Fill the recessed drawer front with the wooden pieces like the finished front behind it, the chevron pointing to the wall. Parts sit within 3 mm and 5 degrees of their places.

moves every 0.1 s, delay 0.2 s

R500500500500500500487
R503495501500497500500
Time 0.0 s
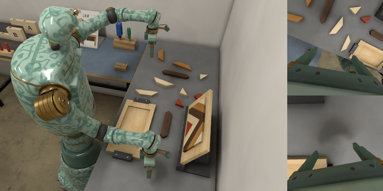C546 R510752378501600500496500400110e449725408 L514694536500600500496500400110e453655571

R507488502500493500477 L499499500
R514481504500486500500 L499499500
R520475505500477501487e532469526
R522478503500469501500e531469521
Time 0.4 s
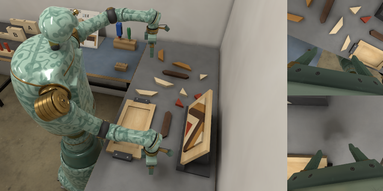C546 R513747379501600501507501400085e454721413 L514694536500600500496500400110e453655571

R519487501500462500488
R510495495500457500500
R498498489500457500500
R488499486500461500500
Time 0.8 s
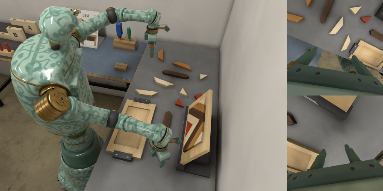C546 R521741379500600501559501419060e465711418 L514694536500600500496500400110e453655571

R481499486500466500500
R482499488500475500500e497500506
R486500490500484500500e496505499
R491500494499492500500e496505497
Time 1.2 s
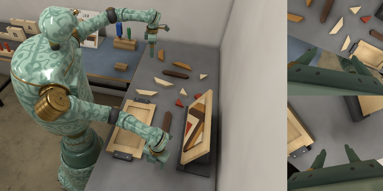C546 R514741373500600501592500460060e465709422 L514694536500600500496500400110e453655571

R496499498499497500500e498502499
hold
R500500500
hold
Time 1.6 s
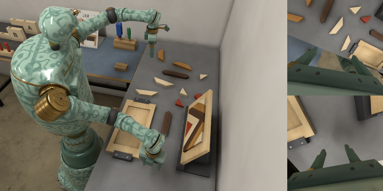C546 R512741372500600500593500464060e464710421 L514694536500600500496500400110e453655571

B500502497
B501506489
B503512477
B505518465
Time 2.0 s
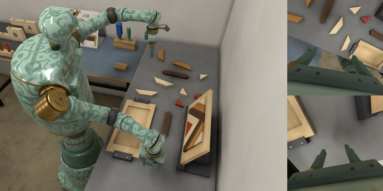C546 R511741371500600500593500463060e463710421 L515694535500600500495500400110e455655572

B506524455
B507529447
B509533438
B510535432
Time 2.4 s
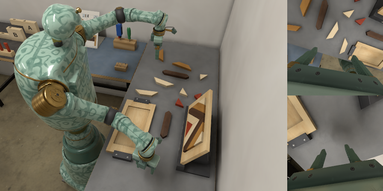C546 R500741366500600500586500449060e461710423 L529694528500600500480500402110e472655573

B511538427
B511540424
B511541423
B512541423
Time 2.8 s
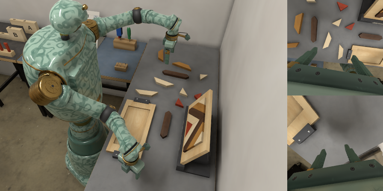C546 R484741362500600500574500433060e457710426 L544694515500600500461500408110e500655570

B511539425
B510537429
B510534436
B509531442
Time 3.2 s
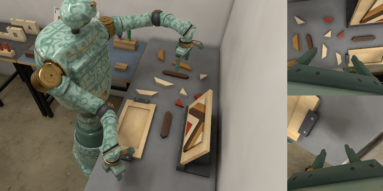C546 R464741363500600500555500417060e453710430 L560694496500600501439500421110e528655561

B507526450
B505521460
B503515471
B502509483
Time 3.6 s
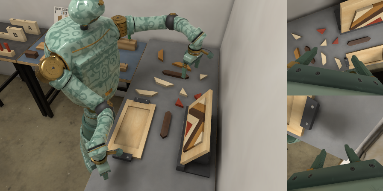C546 R454741365500600500544500410060e452710434 L567694484500600500429500429110e546655551

hold
hold
hold
hold
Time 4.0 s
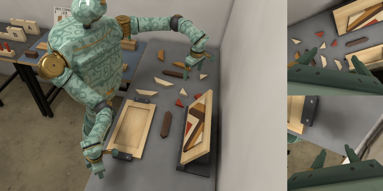C546 R451741365500600500541500409060e451710434 L568694481500600500427500431110e550655549

hold
L500501501500500500487
L499506504500502500500
L499514508500504500488
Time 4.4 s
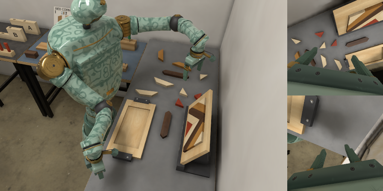C546 R451741365500600500541500409060e451710434 L568694481500600500427500431097e549655549

L499528515500506500500
L498542522500509500488
L498555529499513500500
L497564534499515500487
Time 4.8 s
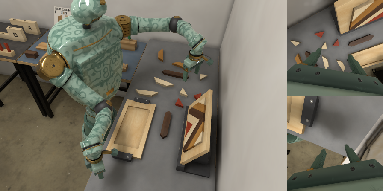C546 R451741365500600500541500409060e451710434 L567706487500600501421501439073e548662556

L497569536500516500500
L498567535500516500500
L498558530499514500500
L498547525499511500500
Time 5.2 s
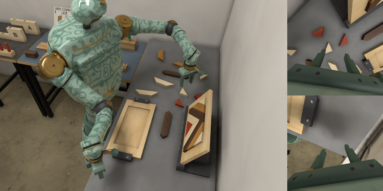C546 R451741365500600500541500409060e451710434 L566736502500600500409500459060e543675570

L498532518500508499500
L498520511500505499500
L499509505500502500500
hold
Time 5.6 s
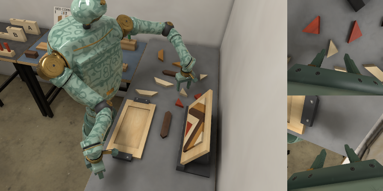C546 R451741365500600500541500409060e451710434 L566751511500600500404500471060e539680575

L500500500
hold
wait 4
L501507501500500500496
L502514502500500500489
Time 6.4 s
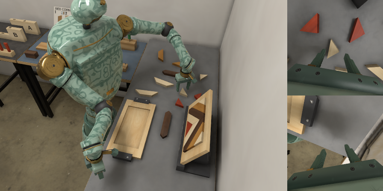C546 R451741365500600500541500409060e451710434 L566752511500600500404500471060e539680576

L501516502
L500515501
L500509500
L500504500500500500485
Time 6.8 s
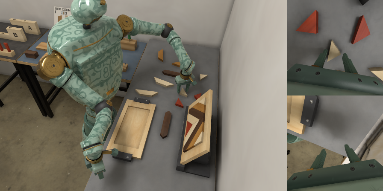C546 R451741365500600500541500409060e451710434 L566759512500600500404500471049e538683574

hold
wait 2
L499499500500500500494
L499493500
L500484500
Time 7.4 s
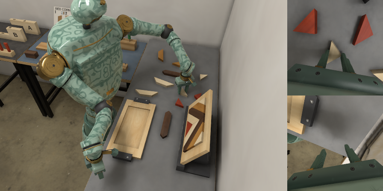C546 R451741365500600500541500409060e451710434 L567760512500600500404500471038e538683574

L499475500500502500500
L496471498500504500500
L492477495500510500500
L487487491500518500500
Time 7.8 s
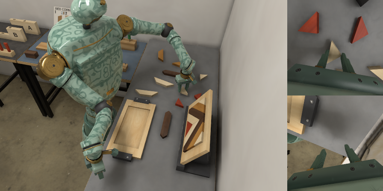C546 R451741365500600500541500409060e451710434 L566752511500600500404500473039e539679576

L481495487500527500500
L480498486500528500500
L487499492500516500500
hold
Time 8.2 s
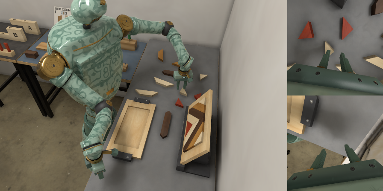C546 R451741365500600500541500409060e451710434 L560747507500600500400500504032e539679574

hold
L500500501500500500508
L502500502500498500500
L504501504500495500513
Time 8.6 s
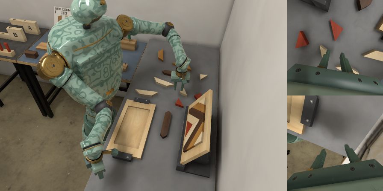C546 R451741365500600500541500409060e451710434 L558747506500600500401500513034e539680574

L509504508500491500500
L514507511500487500507
L515509512500485500500
L514509512500486500506
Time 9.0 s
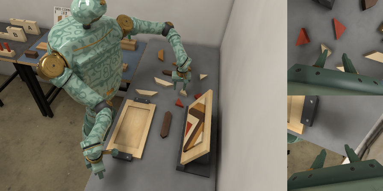C546 R451741365500600500541500409060e451710434 L561748508500600500400500503054e539679576

L511507509500490500500
L507505505500494500500
L503503502500497500500
hold
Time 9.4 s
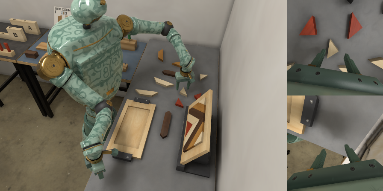C546 R451741365500600500541500409060e451710434 L567752513500600500401500485060e538680576

L499500500
hold
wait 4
L500507501500500500496
L500513501500500500489
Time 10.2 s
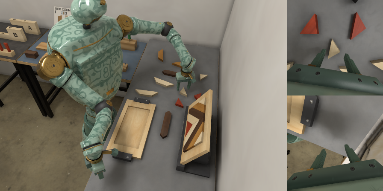C546 R451741365500600500541500409060e451710434 L567752513500600500401500483060e538680576

L500515500
L500514500
L499510500
L500504500500500499485
